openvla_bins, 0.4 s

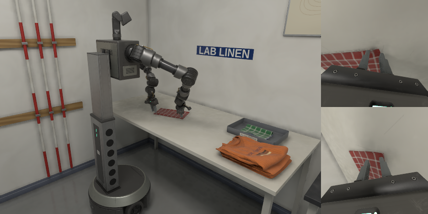R 193 63 1953, 18 60 78, -34 78 -52, 29. L -58 33 2053, 17 87 46, -69 -24 69, 28. Base. Camera 736, 1 -95 -32

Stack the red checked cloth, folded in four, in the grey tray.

122 117 120 126 139 137 66 128 116 127 121 89 111 64 128 128 128
